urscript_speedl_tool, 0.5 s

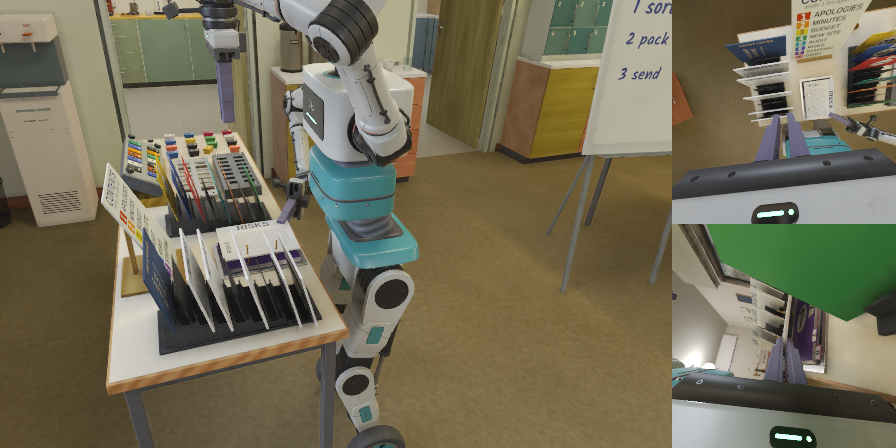R -145 676 1216, -22 9 -97, -5 99 10, 4. L -214 273 939, 0 100 -1, -35 0 94, 14. Base. Camera 1540, 1 49 87, 100 -3 0

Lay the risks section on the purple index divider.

speedl(in_tool([-0.004, 0.022, 0.006, -0.13, 0.00, -0.09]), a=5) # right
rq_move(254) # right
speedl(in_tool([0.000, 0.000, 0.000, 0.00, 0.00, 0.00]), a=5) # left
rq_move(228) # left
set_base([0.000, 0.000, 0.000])
